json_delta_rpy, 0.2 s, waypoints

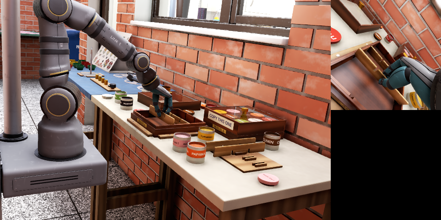R 421 62 849, 3 -3 -100, 100 4 2, 0, tips 13 32 104, 17 45 105, 3 45 105. Base. Camera -149 -1016 1175, 46 85 -25, 89 -46 9

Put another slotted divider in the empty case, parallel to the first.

{"arm": {"position": {"x": 0.0, "y": 0.0, "z": -4.0}, "rotation": {"roll": -0.7, "pitch": 0.0, "yaw": 0.0}, "grip": 0.00, "thumb": {"thumb_x": 1.0, "thumb_y": 10.2, "thumb_z": -4.1}, "index": {"index_x": -0.3, "index_y": -7.1, "index_z": -2.8}, "middle": {"middle_x": 0.3, "middle_y": -3.1, "middle_z": -2.0}}, "base": {"forward": -0.2, "left": 0.4, "turn_left": 0.0}}
